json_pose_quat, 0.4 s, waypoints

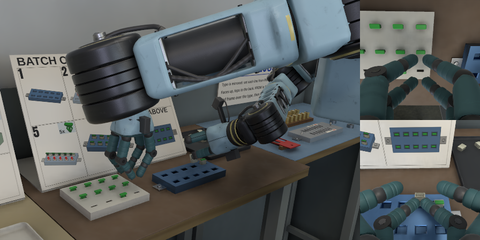R 402 -91 67, 82 -25 -52, -29 -96 0, 37, tips 19 -26 111, 19 27 111, -19 8 128, -19 -8 129. L 453 103 61, 0 -1 -100, -28 -96 1, 5, tips 19 11 131, 19 -10 131, -19 -10 131, -19 10 131. Base. Camera 2 727 394, 46 -84 -27, -86 -50 8
{"right": {"position": [0.402, -0.091, 0.067], "rotation": [0.072, 0.863, -0.128, 0.484], "gripper": 0.037, "thumb": [0.019, -0.026, 0.111], "index": [0.019, 0.027, 0.111], "middle": [-0.019, 0.008, 0.128], "ring": [-0.019, -0.008, 0.129]}, "left": {"position": [0.453, 0.103, 0.061], "rotation": [0.003, 0.990, -0.144, -0.002], "gripper": 0.005, "thumb": [0.019, 0.011, 0.131], "index": [0.019, -0.010, 0.131], "middle": [-0.019, -0.010, 0.131], "ring": [-0.019, 0.010, 0.131]}, "base": [0.000, 0.000, 0.000]}

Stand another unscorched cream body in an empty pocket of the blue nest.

{"right": {"position": [0.401, -0.092, 0.063], "rotation": [0.070, 0.866, -0.123, 0.480], "gripper": 0.036, "index": [0.019, 0.026, 0.110], "middle": [-0.019, 0.003, 0.126], "ring": [-0.019, -0.004, 0.127]}, "left": {"position": [0.452, 0.103, 0.055], "rotation": [-0.001, 0.990, -0.144, -0.003], "thumb": [0.019, 0.011, 0.132], "index": [0.019, -0.011, 0.131], "middle": [-0.019, -0.011, 0.131]}}
